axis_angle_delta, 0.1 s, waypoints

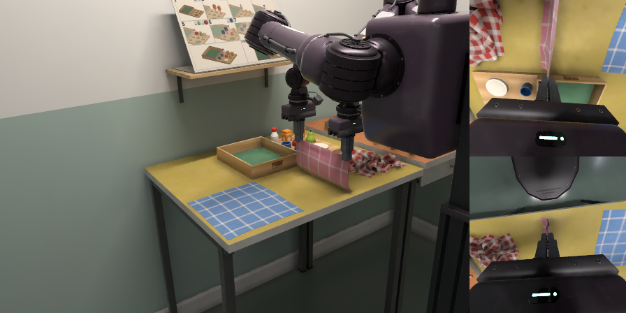R 299 -23 118, 0 0 -100, 4 100 0, 2. L 523 -29 118, -1 0 -100, 3 100 0, 2. Base. Camera -454 793 539, 81 -47 -35, -52 -85 -6

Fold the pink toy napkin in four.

right position: 0.0 0.8 -0.5; rotation: 0.23 -0.87 0.44 0.2; gripper: 0.0
left position: 0.1 0.8 -0.5; rotation: 0.91 -0.07 0.42 0.3; gripper: 0.0
base: 0.0 0.0 0.0
